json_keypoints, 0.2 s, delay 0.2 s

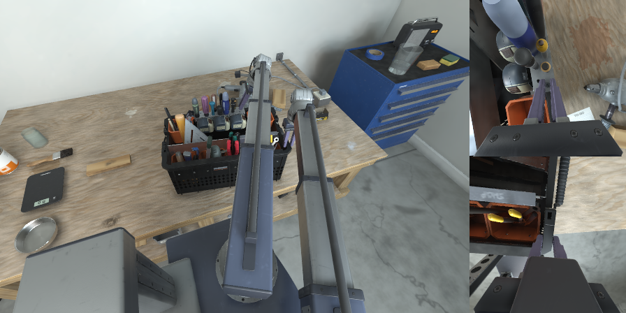R 415 588 240, 0 0 -100, 99 -17 0, 21. L 302 883 256, -36 10 -93, 25 97 0, 9. Camera -15 75 934, 21 59 -78, 94 -33 0
{"right": {"points": [415.0, 588.3, 359.7, 395.2, 591.3, 239.7, 435.5, 584.2, 239.8]}, "left": {"points": [345.1, 871.1, 367.6, 305.6, 896.8, 256.3, 298.3, 868.5, 256.2]}}

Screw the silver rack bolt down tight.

{"right": {"points": [414.6, 588.2, 359.7, 396.4, 590.9, 239.6, 433.8, 584.4, 239.8]}, "left": {"points": [334.6, 853.8, 368.1, 310.8, 893.9, 256.7, 292.7, 873.8, 256.6]}}
